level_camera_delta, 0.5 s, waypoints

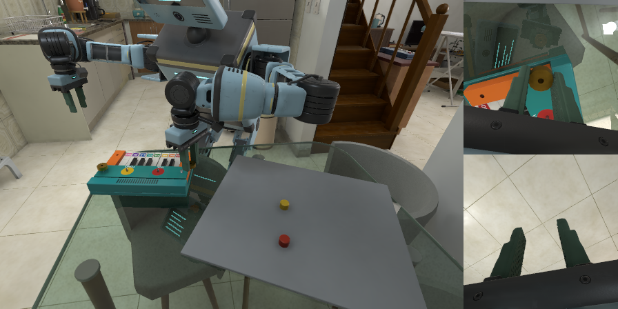R -547 343 815, 0 100 0, -21 0 -98, 39. L -106 388 540, 0 100 0, -51 0 -86, 26. Base. Camera 479, 1 55 83, 100 -2 0

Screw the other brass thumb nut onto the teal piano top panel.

R500500500500382500500 L470516521500491500490 B500500500
